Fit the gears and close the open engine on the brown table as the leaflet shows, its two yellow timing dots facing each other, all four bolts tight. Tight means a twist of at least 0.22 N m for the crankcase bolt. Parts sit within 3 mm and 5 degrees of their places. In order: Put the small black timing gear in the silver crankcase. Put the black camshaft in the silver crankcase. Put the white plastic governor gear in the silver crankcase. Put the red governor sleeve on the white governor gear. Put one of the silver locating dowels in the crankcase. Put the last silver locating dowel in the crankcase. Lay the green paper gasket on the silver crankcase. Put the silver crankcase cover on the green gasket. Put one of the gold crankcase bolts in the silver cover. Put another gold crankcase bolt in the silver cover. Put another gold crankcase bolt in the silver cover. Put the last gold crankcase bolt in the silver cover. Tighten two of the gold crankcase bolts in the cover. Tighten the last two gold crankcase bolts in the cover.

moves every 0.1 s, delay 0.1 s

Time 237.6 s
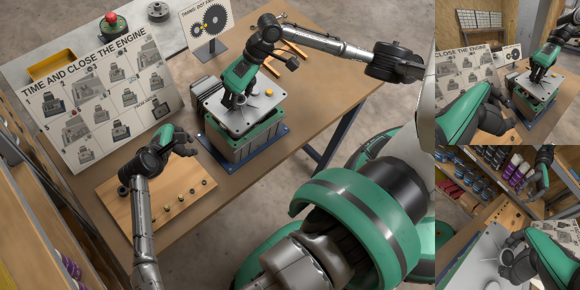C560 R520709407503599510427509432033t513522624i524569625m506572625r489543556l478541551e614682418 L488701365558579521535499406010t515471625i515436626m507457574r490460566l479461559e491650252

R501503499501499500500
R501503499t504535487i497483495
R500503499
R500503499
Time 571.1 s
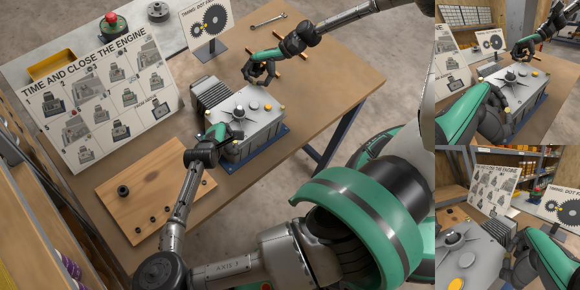C560 R531730438476582448409500542003t517533607i518559609m506543574r490540566l479539559e627639434 L517731385555582515528499404004t518468607i518440608m506457574r490460566l479461559e485665275

Rt500503500i500500499 Lt501491495i502510494m500500497r500500497l500499498
Rt500502498i501495497 Lt502484491i503515489l501500497
Rt501509494i502488493m500500497r500500498l500501498 Lt502485492i504516489m500500497r500500497l501499497
Rt502515490i504482489r500500497l501500497 L501500499501500500500t502483491i503517490m500500497r500500497l501499498
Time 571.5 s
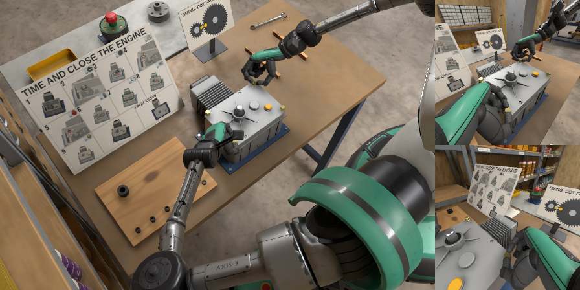C560 R531730438476582448409500542001t517535606i518559608m506543574r490540566l479539559e627639434 L517731385555582515528499404002t518466605i519442607m506457571r490460564l479461557e485665275

Rt502517490i504481488m500500497r500500497l501501497 Lm500500497r500500497l500500498
Rt502518490m500500497r500500497l501501498 Lm500500497r500500497l500500498
Rm500500497r500500497l500500498 Lt502483490i504518488m500500497r500500497l500500498
Rt502518489m500500497l500500498 Lm500500497l500499498
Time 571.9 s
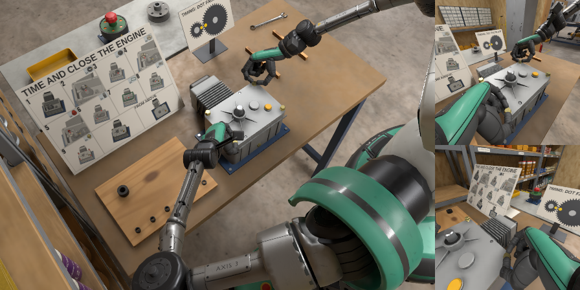C560 R531730438476582448409500542001t518535606i519558608m506543570r490540562l479540556e627639434 L517731385555582516528500404001t517466606i518442608m507457568r490460560l479460554e485664275

Ri504481487m500500497r500500497l500500498 Lm500500497r500499497l500499498
hold
R502500498m500500497r500501497l500501498 L500501500m500499498l500499499
R503500498 L500501501r499499499l500499499
R504500497 L500501502
R505500497m500501498r500501499l500501499 L500501503
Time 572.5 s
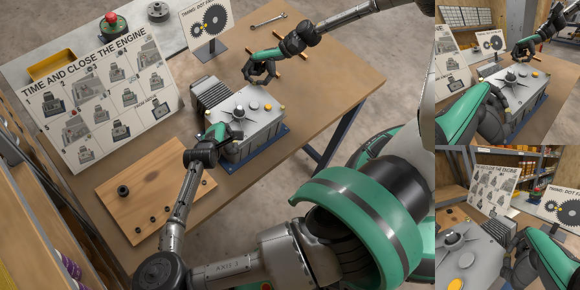C560 R531730438476582448409500542001t517535606i518558609m506543565r490541557l478541552e628639434 L517731385555582516528500404002t518466606i519442608m507456563r490459557l478458551e485665275

Lm500499499r500498499
hold
Rr499501499
hold
L500501503
R505500497 L499501504
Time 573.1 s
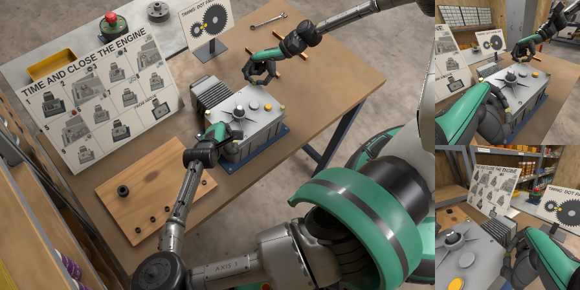C560 R532730438475582448409500543001t517536606i518559609m506544563r490542556l478542551e628639434 L517731385556582516528500404003t518466606i519443608m507455562r490457556l478458551e485665275

R506500496 L499501505
R506501496 L499501506
R507501496t502514491i505478485m500501500r500501500 L499501507
Le498498506
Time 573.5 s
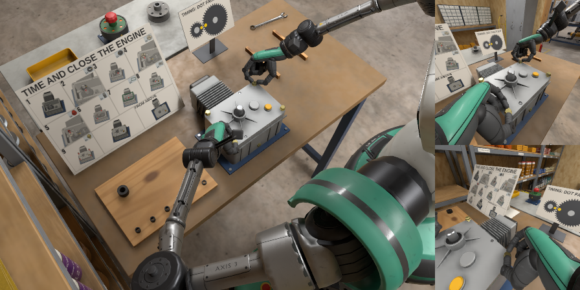C560 R532729437475582449410499543000t518538606i518561610m506544563r489542556l478542551e628638434 L517731385556582516527500404003t518467606i519444608m507455562r490457556l478458551e485665275

R506502496t502514490 L499501507
hold
hold
R506502496499503499500 L499501507500503501500
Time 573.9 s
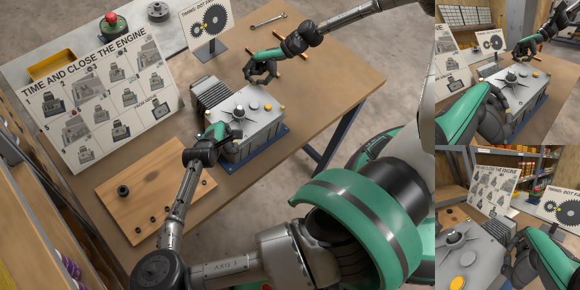C560 R532729437475582449410499543000t518539605i517562610m506545563r490543556l478542551e629638434 L516731386556582515527500404003t518468607i519444608m507455562r490457556l478458551e485664276

R506502495499507499500 L500501507500507501500
R506502495499509500500 L500501507500510501500
R506503495499509500500 L500501507501509500500
L501500507501506500500t501480488i503515489
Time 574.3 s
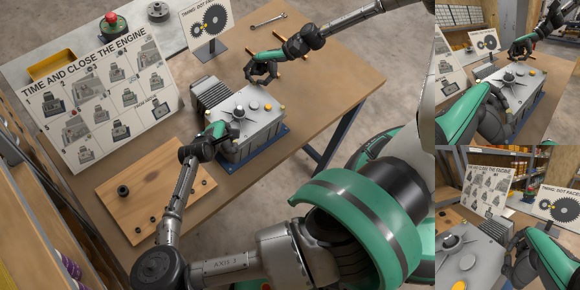C560 R532729437470582451414499552000t517539605i518563611m506545563r490543556l478542551e631638434 L516731386556582509517499402003t519468607i519445608m507455562r490457556l478458551e485664278

hold
hold
R506503496499506500500 L501500507501506500500
R506503495499511500500 L501500507501511500500
